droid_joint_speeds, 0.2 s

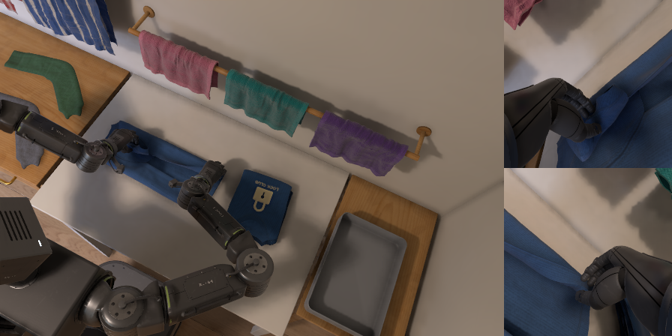R joints 76 49 -97 115 19 -66 87, 560 -156 831, 28 0 -96, 96 0 28, 15, tips 12 25 104, 18 53 105, 3 53 105, -11 52 102, -23 54 92. L joints 101 40 -127 123 21 -67 111, 523 129 839, 27 0 -96, -96 0 -27, 19, tips 13 -23 105, 18 -55 105, 4 -55 106, -10 -54 102, -23 -55 92. Torso joints 640. Base. Camera 107 -426 1999, 41 12 -90, 44 -90 8

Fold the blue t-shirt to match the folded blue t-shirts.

[0.03, 0.01, 0.02, 0.01, 0.20, -0.02, -0.09, 0.74, 0.000, -0.009, 0.001, -0.001, 0.017, -0.001, 0.000, 0.017, 0.000, 0.000, 0.016, 0.000, 0.001, 0.017, -0.002, 0.05, -0.01, 0.01, 0.01, 0.21, 0.02, -0.08, 0.72, -0.003, 0.002, -0.002, -0.001, -0.007, -0.002, 0.001, -0.008, -0.001, 0.000, -0.005, 0.000, 0.000, -0.010, 0.000, 0.001, 0.000, 0.000, 0.00]
